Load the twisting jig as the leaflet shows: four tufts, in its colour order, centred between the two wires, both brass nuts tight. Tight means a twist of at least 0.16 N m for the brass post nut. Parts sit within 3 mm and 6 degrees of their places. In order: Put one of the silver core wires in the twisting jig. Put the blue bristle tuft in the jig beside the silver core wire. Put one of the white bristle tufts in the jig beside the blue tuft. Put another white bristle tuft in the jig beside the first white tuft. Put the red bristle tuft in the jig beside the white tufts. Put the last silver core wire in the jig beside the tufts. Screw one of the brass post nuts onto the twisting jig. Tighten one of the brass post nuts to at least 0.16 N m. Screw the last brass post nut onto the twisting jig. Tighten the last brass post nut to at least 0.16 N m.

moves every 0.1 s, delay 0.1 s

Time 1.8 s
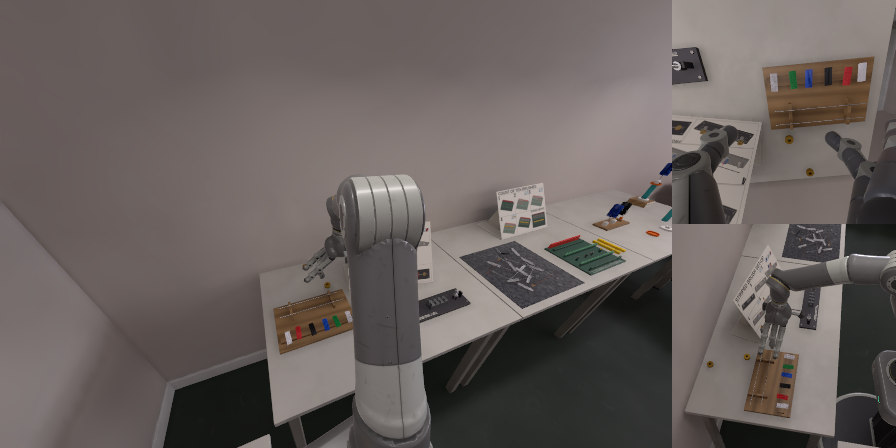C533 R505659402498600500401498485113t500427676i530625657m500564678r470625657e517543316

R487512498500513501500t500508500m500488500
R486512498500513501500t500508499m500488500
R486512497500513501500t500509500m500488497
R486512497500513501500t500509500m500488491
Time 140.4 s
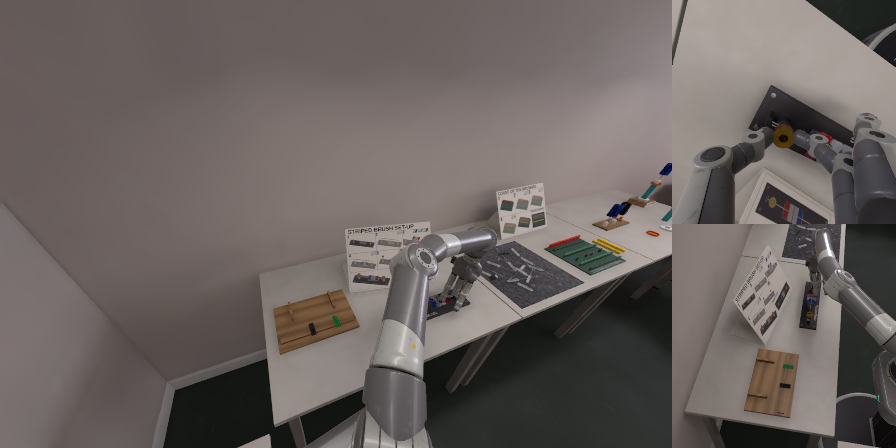C533 R636698416500600500432500427024t500475676i530602674m500522677r470598676e555612362

R499499500500496500500t500499500m500501500
R499500500500492500500t500498500m500503500
R500500499500475500500t500496500i500501500m500504500
R501500499500457500500t500495500i500506496m500505500r500508496
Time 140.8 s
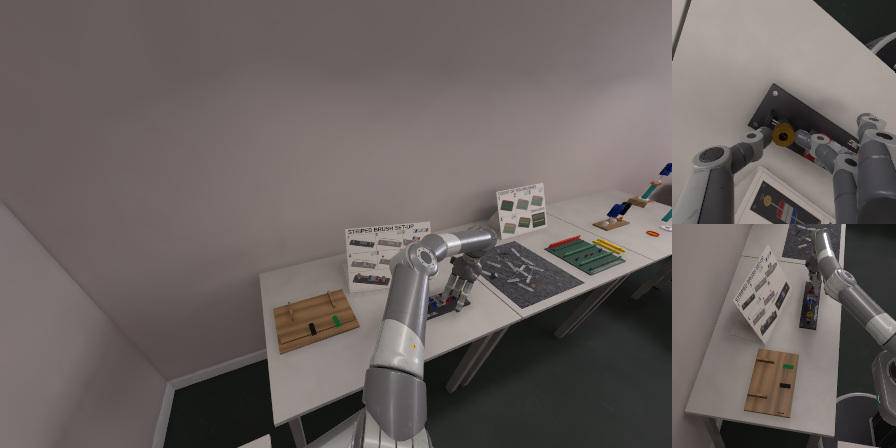C533 R636698416500600500447500415030t500472676i530603673m500525677r470598676e556610361

R501499499500449500500t500495500i500512492r500515491
R500499500500447500500t500498500i500511492r500519487
R500500500500447500500t500499500i500516487m500502501r500516488
R501500500500448500500r500512490
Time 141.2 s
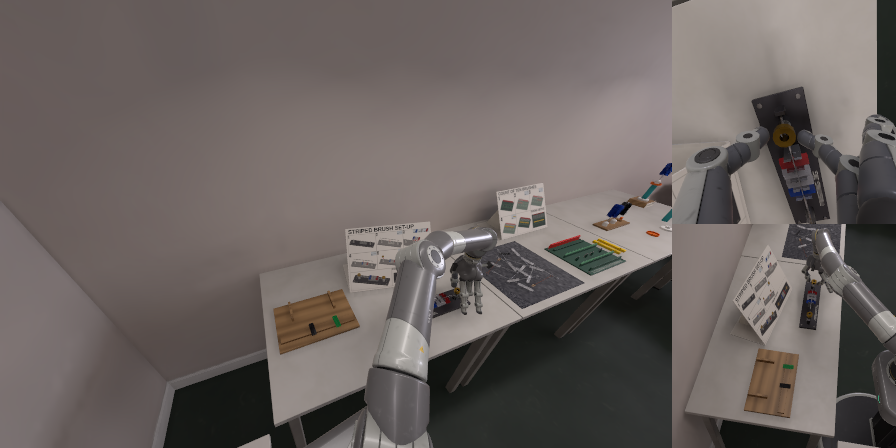C533 R636698416500600500515500401037t500468676i530611668m500528678r470614666e559606359

R500499500500448500500i500511491m500501500r500508494
R500499500500448499500i500508493
R500499500500448500500i500507494
R500500499500448500500
